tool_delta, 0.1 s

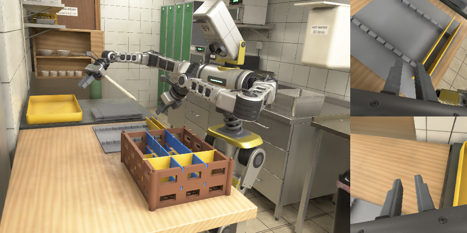R -436 270 1389, -50 64 -58, -76 0 65, 20. L -45 334 1224, -50 73 46, 65 -2 76, 20. Base. Camera 497, 2 28 96, 100 -6 0

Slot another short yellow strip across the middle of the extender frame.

R500500500500500500500 L527529530488502514500 B500500500
